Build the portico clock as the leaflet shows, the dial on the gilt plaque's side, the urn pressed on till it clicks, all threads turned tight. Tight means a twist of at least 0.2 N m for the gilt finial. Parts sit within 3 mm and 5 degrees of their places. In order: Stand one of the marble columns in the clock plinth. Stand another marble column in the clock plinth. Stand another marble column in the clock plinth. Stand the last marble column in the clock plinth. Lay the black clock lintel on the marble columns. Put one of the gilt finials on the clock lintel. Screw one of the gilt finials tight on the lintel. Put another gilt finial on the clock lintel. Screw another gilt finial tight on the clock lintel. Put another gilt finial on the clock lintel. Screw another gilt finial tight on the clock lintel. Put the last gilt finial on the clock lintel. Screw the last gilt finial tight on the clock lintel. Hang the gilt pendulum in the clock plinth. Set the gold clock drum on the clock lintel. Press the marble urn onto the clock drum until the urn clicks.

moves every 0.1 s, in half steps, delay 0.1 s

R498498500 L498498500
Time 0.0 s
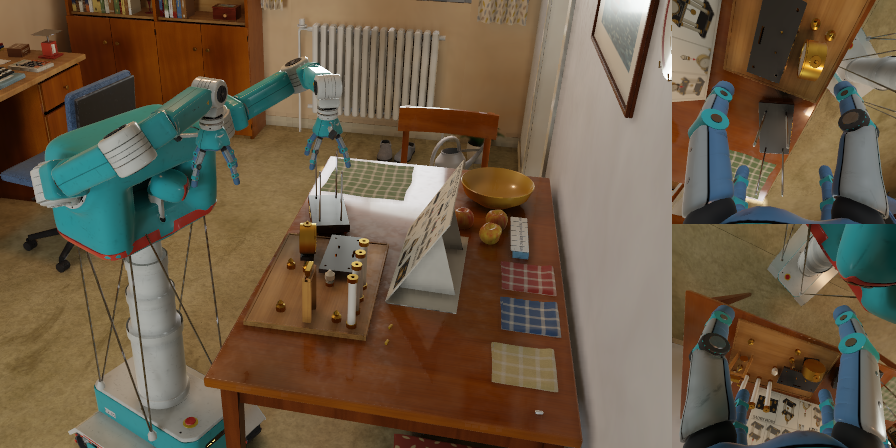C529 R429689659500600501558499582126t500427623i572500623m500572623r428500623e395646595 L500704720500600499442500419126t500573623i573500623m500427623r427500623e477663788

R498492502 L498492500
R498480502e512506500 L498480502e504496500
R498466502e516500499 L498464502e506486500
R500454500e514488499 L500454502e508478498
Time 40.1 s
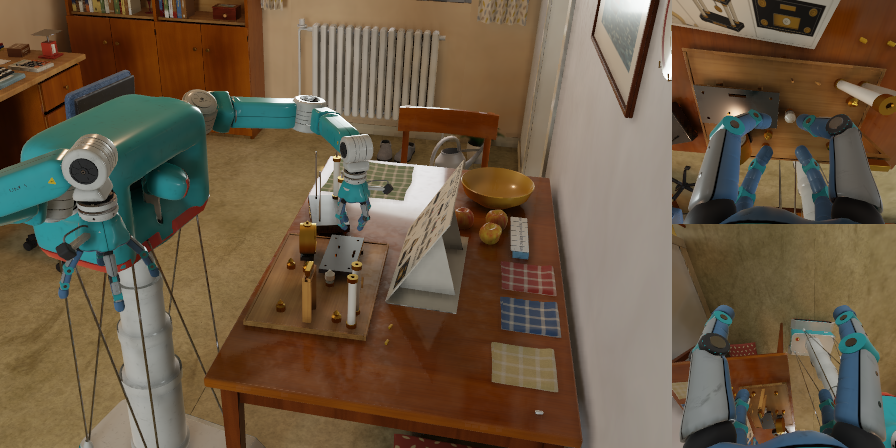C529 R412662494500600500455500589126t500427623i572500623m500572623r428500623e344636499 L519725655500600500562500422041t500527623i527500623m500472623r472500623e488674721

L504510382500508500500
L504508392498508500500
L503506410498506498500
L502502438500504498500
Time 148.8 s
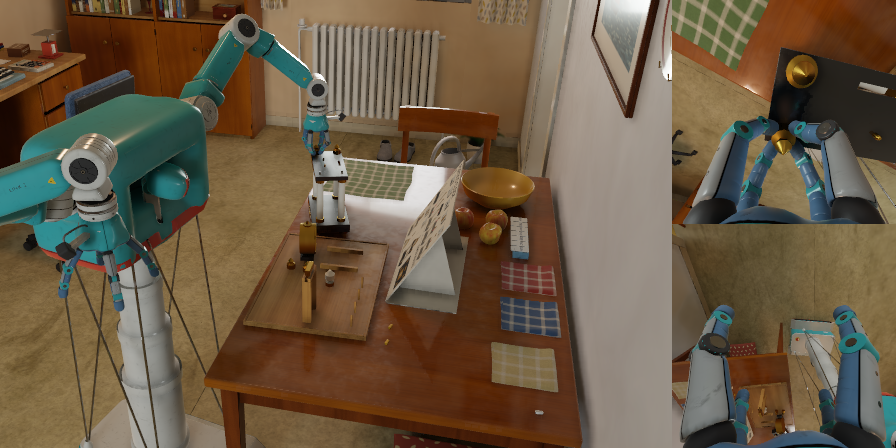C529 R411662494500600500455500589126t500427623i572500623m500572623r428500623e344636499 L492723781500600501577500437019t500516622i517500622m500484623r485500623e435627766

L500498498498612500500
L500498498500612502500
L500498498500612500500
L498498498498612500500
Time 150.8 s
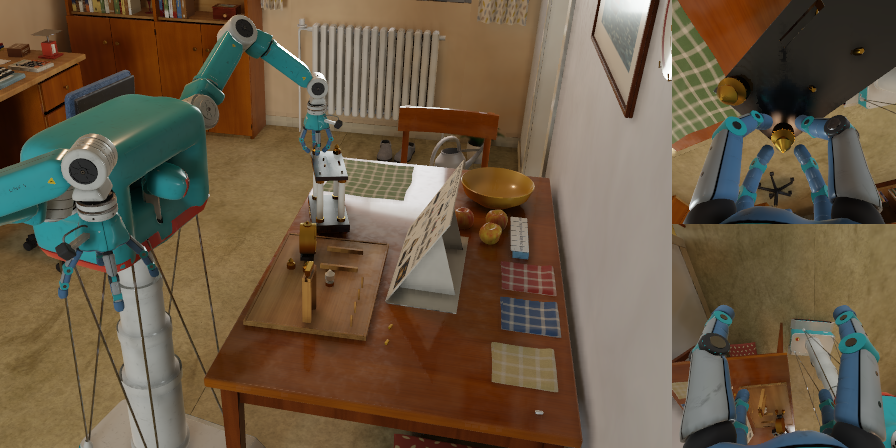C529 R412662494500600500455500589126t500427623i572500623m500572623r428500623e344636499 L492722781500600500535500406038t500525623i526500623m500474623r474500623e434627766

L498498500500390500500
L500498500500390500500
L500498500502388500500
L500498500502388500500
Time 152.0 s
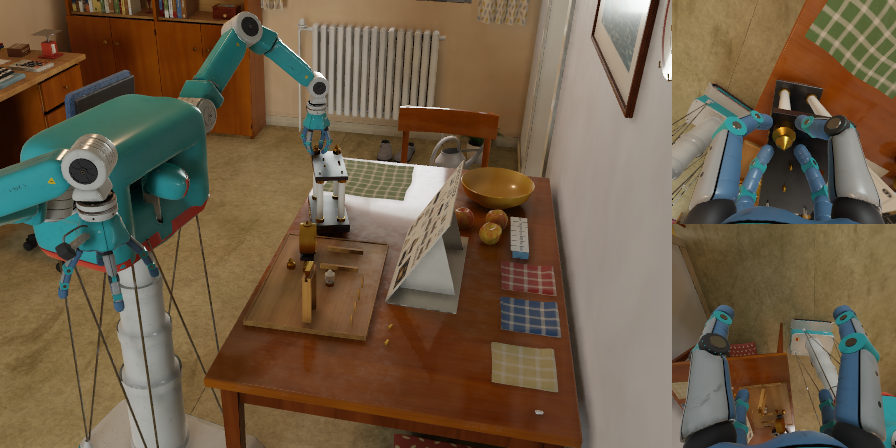C529 R411662494500600500455500589126t500427623i572500623m500572623r428500623e344636499 L492722781500600500530500596038t500525623i526500623m500474623r474500623e438624762

L500498500500388500500
L500498500500390500500
L498498502500390500500
L498498502502388500500t500498500i496500499m500502500r503500500
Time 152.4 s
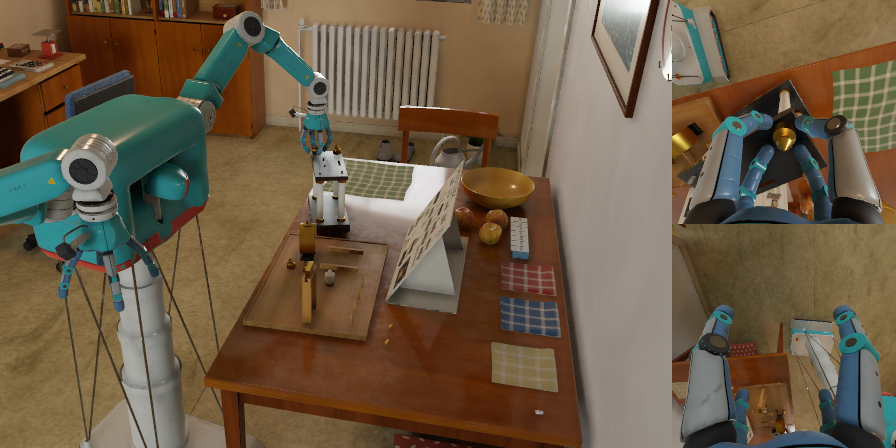C529 R412662494500600500455500589126t500427623i572500623m500572623r428500623e344636499 L492722780500600500450500587038t500525623i526500623m500474623r474500623e440622760

L500500500502388500500t500489500i488500499m500511500r512500500
L500504500500394500500i488500500
L500504500500430498500t500492500i495500500r506500500
Lt500494497i490500495m500510495r510500495
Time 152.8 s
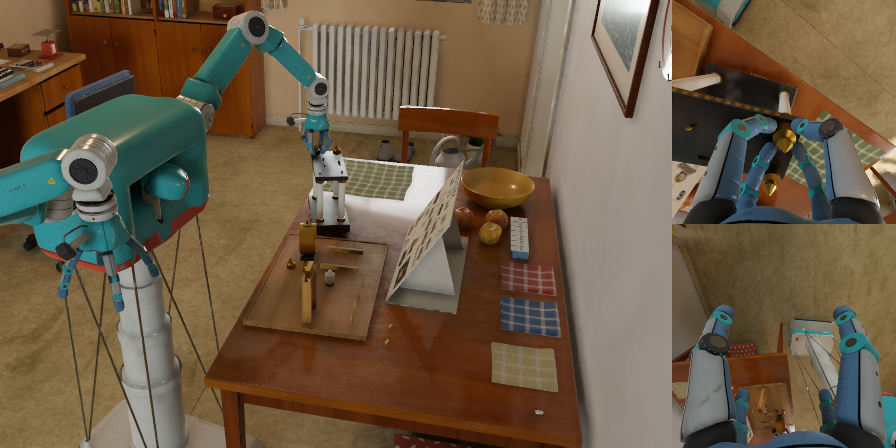C529 R412662494500600500455500589126t500427623i572500623m500572623r428500623e344636499 L492723781500600500404500526022t500517623i518500624m500482623r483500624e443621757

L500498500500496500500t500485490i476500484m500522486r523500485
L500498500t500481487i471500480m500526482r528500480
L500496500500504500500t500485491i477500486m500520488r523500486
L498496500500542500500t500484490i476500484m500522486r524500484
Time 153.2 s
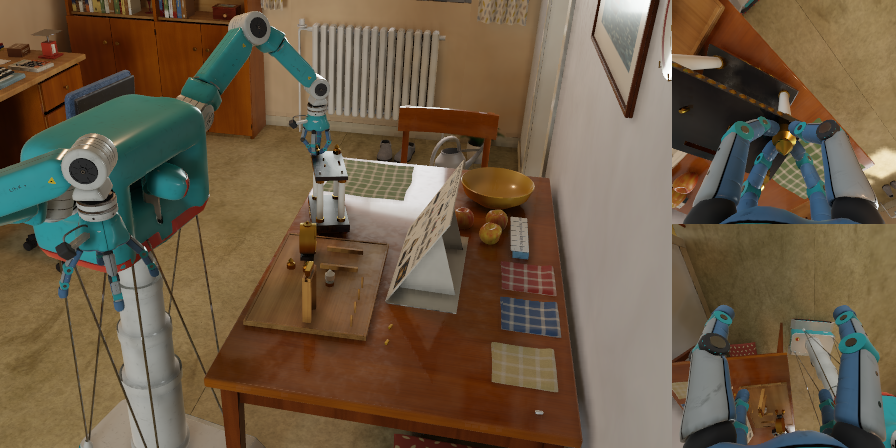C529 R412662494500600500455500589126t500427623i572500623m500572623r428500623e344636499 L492723781500600500402500522018t500516622i516500622m500484622r484500622e444621757

L498496500500584500500i475500484
L498496500498606500500
L498496500498610500500r525500484
L498496500500610500500
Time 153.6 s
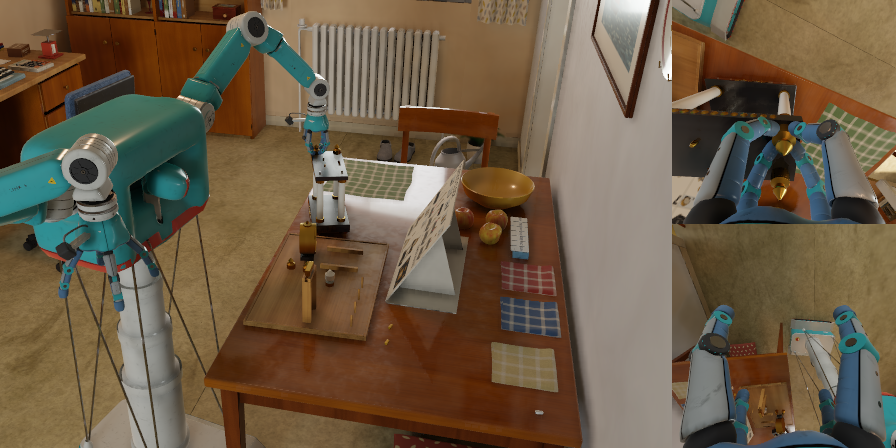C529 R412662494500600500455500589126t500427623i572500623m500572623r428500623e344636499 L492723781500600500432500574018t500516622i516500622m500484622r484500622e441622760

L498496500500610500500
L498496500500610500500
L498496502500610500500
L498496502500610500500
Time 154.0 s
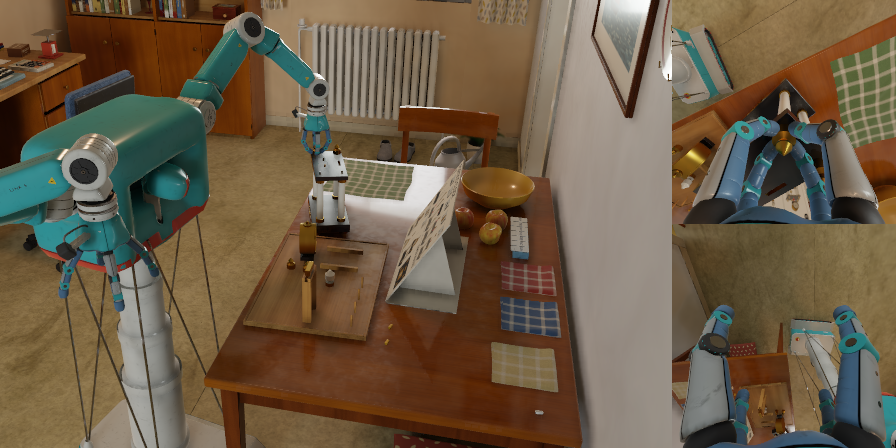C529 R412662494500600500455500589126t500427623i572500623m500572623r428500623e344636499 L492723781500600500507500600018t500516622i516500622m500484622r484500622e438624762

L500496502500612500500
L500496502500612500500t500483490i473501482m500525484r526501483
L500496502500610500500t500484490i475501483m500523485r524501484
L500496502500610500500t500482489i472501480m500526482r528501481
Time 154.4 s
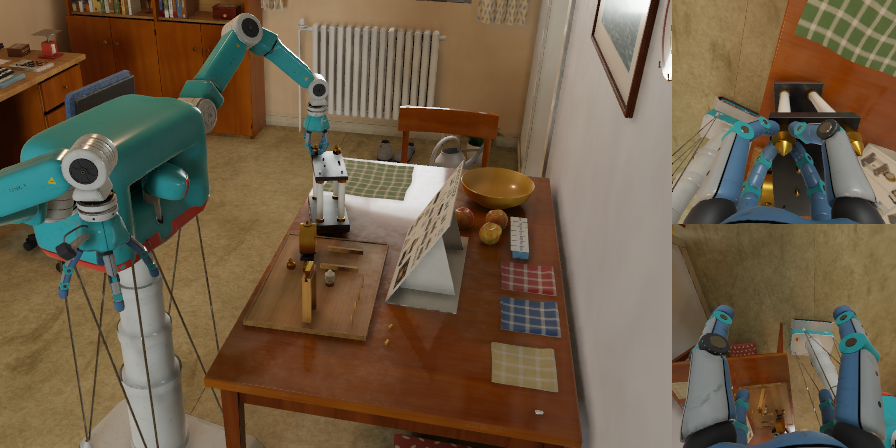C529 R412662494500600500455500589126t500427623i572500623m500572623r428500623e344636499 L492723781500600500578500562018t500516621i516500622m500484622r484500622e437626764

L500496502498610500500t500479486i469501476m500529478r531501477
L500496502498610500500t500477484i466501473m500532475r533501474
L500496502500612498500i466501473
L500496500500612498500r533501474
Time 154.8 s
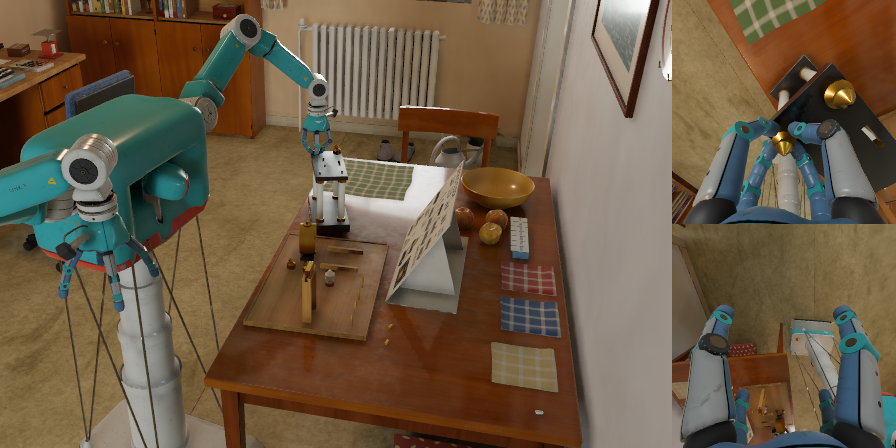C529 R412662494500600500455500589126t500427623i572500623m500572623r428500623e344636499 L492723781500600500599500486018t500515621i515500622m500484621r484500622e436627765

L502496500500610500500i467501474r533501474
L502496500500610500500
L502496500498610500500t500480487i469501477m500529479r531501477
L502496500498610500500t500477485i467501474m500532476r533501474
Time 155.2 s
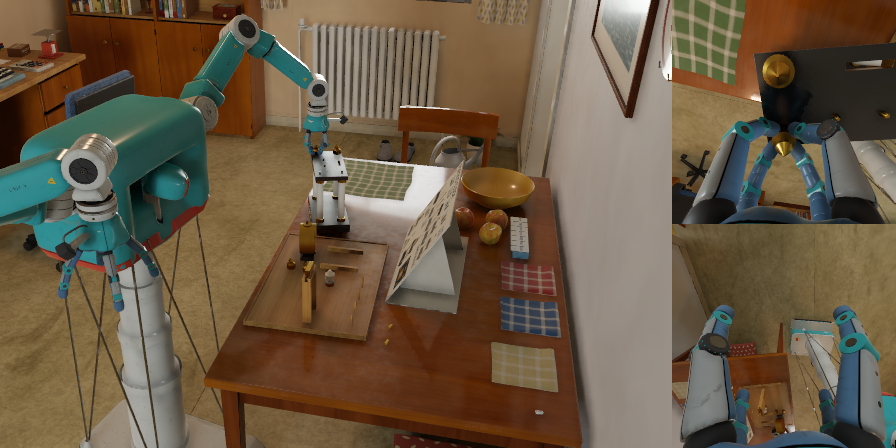C529 R411662494500600500455500589126t500427623i572500623m500572623r428500623e344636499 L492723781500600500557500418018t500515621i515500622m500484621r484500622e435628766

L502496500500612500500i467501474r533501474
L502496500500612498500i467501474r534501474
L502496500498612498500i467501474r533501474
L500496500498610500500
